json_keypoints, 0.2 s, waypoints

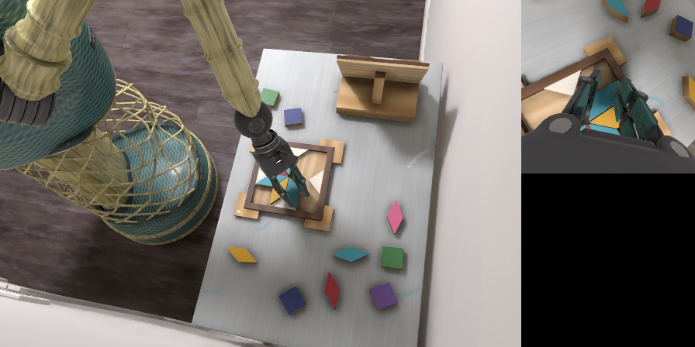R 603 -534 45, 17 -54 -83, -95 -31 0, 34. Camera 600 -919 1077, -6 41 -91, 96 -24 -17
{"arm": {"points": [582.7, -470.0, 144.6, 629.0, -526.0, 45.4, 577.8, -542.6, 45.4]}}

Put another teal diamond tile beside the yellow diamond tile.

{"arm": {"points": [582.8, -470.1, 144.3, 636.2, -523.9, 45.1, 570.8, -545.0, 45.2]}}
